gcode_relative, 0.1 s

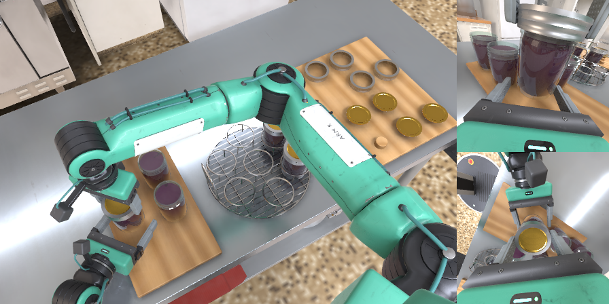R 580 -45 169, 0 0 -100, 92 39 0, 73. L 585 -53 54, 33 -91 -24, -94 -34 0, 92. Base. Camera 194 31 882, 35 -38 -86, -75 -66 -2

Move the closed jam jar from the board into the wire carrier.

T1 G91 G1 X-1.1 Y-11.5 Z18.7 A0.2 B-0.1 C3.5 S62.9
T2 G91 G1 X-2.3 Y-0.9 Z0.8
